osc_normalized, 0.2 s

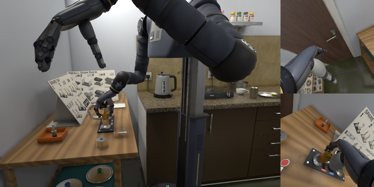R 369 -114 84, -1 -1 -100, 96 -28 0, 41, tips 15 18 124, 24 75 125, 7 75 125, -10 40 66, -22 39 59. L 494 358 377, 0 0 -100, -100 0 0, 96, tips 15 12 123, 21 -106 124, 4 -106 125, -13 -107 122, -28 -104 102. Base. Camera 491 762 392, -34 -91 -22, -94 35 -1

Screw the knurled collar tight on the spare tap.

[0.001, 0.004, -0.001, 0.008, -0.002, 0.665, 0.14, 0.000, 0.000, 0.000, 0.000, 0.000, 0.000, 0.000, 0.000, 0.000, 0.000, 0.000, 0.000, 0.000, 0.000, 0.000, 0.000, 0.000, 0.000, 0.000, 0.000, 0.000, -1.00, 0.000, 0.000, 0.000, 0.000, 0.000, 0.000, 0.000, 0.000, 0.000, 0.000, 0.000, 0.000, 0.000, 0.000, 0.000, 0.000, 0.000, 0.000]
